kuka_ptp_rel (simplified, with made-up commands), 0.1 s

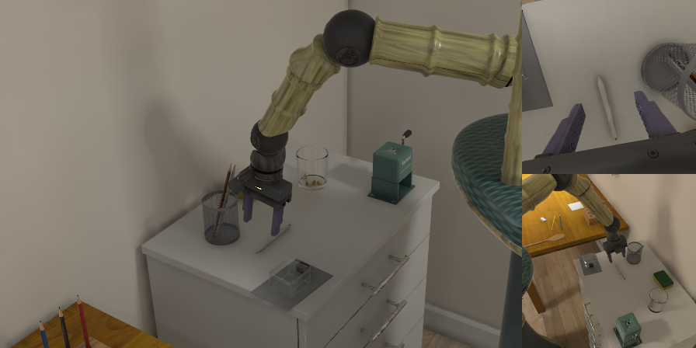R joints -76 74 -22 81 44 25 75, 345 518 68, 11 10 -99, 70 70 15, 64. Torso joints 828. Camera -1084 704 986, 87 -12 -48, -16 -99 -5

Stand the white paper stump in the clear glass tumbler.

PTP_REL {A1 0.27, A2 0.08, A3 0.05, A4 -0.17, A5 -0.01, A6 0.11, A7 -0.12}
